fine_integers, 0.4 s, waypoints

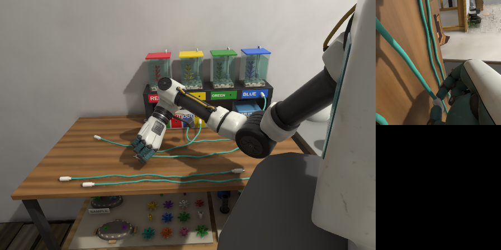R 553 -166 25, 54 39 -75, -58 81 0, 3, tips 18 31 106, 19 55 108, 6 44 66, -10 42 59, -21 40 53. Base. Camera 94 254 466, 47 -74 -48, -85 -52 -4
55344,-16586,2471,-7472,23152,2827,325,1787,3119,10637,1867,5520,10781,635,4368,6602,-1030,4164,5888,-2149,4045,5318,0,0,0

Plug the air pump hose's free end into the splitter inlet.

56216,-19651,4254,-5402,24167,2008,8,1784,3934,10250,2067,4620,10281,636,4467,6412,-1034,4269,5695,-2180,4167,5160,0,-11,2
